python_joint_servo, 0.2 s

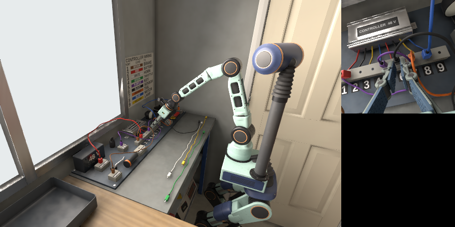R joints 12 13 9 118 1 13 -5, 592 -26 75, 58 0 -81, 0 -100 0, 12. Torso joints 230. Base. Camera 47 1017 678, 35 -85 -40, -92 -39 3
arm.servo_j([0.212, 0.231, 0.163, 2.065, 0.012, 0.227, -0.079])
arm.gripper.move(0.012)
torso.move(0.230)
base.move(0.000, 0.000, 0.000)

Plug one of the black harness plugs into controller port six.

arm.servo_j([0.209, 0.246, 0.160, 2.055, 0.009, 0.233, -0.077])
arm.gripper.move(0.000)
